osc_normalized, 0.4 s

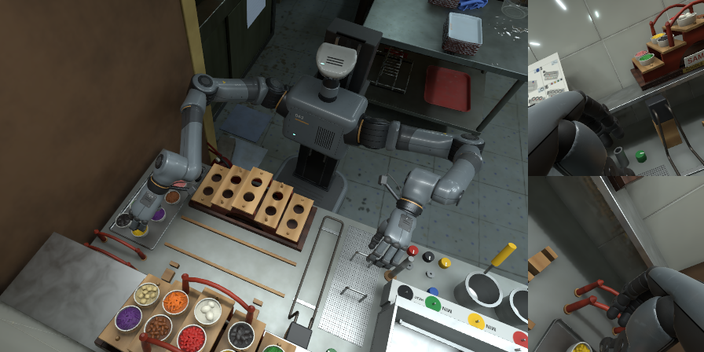R 760 -296 922, 13 -33 -94, 99 5 12, 22, tips 17 28 123, 25 66 124, 6 67 124, -13 40 67. L 552 346 1021, 44 -19 -88, -89 -21 -41, 36, tips 17 -20 124, 26 -73 125, 6 -73 125, -15 -73 121. Base. Camera 980 220 1869, -49 -25 -84, -49 87 3

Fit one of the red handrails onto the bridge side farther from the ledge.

[0.411, -0.285, -0.122, -0.151, -0.051, 0.084, 0.58, 0.000, -0.049, 0.014, 0.000, 0.017, 0.007, 0.000, 0.014, 0.007, 0.000, 0.000, 0.000, 0.000, 0.000, 0.000, 0.000, 0.000, 0.000, 0.24, 0.000, 0.000, 0.000, 0.000, 0.000, 0.000, 0.000, 0.000, 0.000, 0.000, 0.000, 0.000, 0.000, 0.000, 0.000]
